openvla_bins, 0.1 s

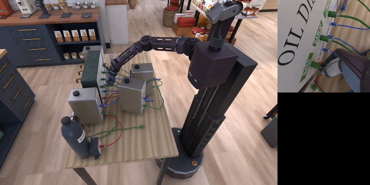R -258 -46 1161, -46 88 -10, -6 8 99, 0, tips 12 32 104, 14 45 106, 6 38 52, -9 35 47, -18 35 42. Base. Camera 1830, 0 -70 -71

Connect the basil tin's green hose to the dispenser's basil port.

128 128 128 128 128 128 0 128 128 128 128 128 128 128 128 128 128 128 128 128 128 128 128 128 128
